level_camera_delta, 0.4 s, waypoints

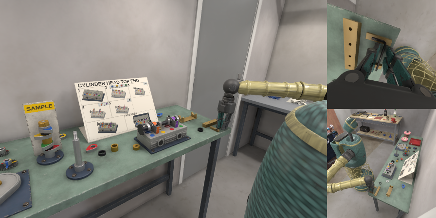R 367 430 925, -5 100 -3, 62 1 -79, 20. Base. Camera 456, 2 35 94, 100 -5 0

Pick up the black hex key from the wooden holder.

R500504500500500500500 B500500500
